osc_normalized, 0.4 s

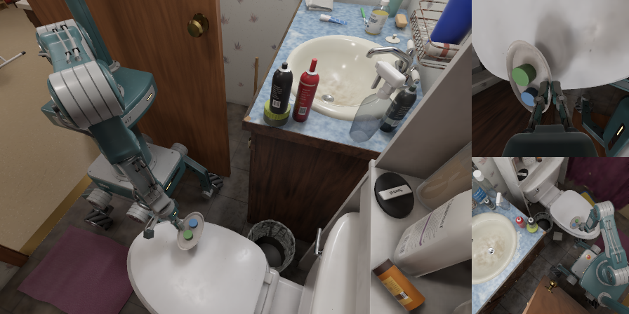R 370 -223 82, 36 -10 -93, -93 -4 -36, 5. Base. Camera 675 -444 889, -22 57 -79, 94 34 -2

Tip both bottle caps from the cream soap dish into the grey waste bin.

[0.613, 0.279, -0.036, 0.060, 0.008, 0.056, 1.00, 0.000, 0.000, 0.000]
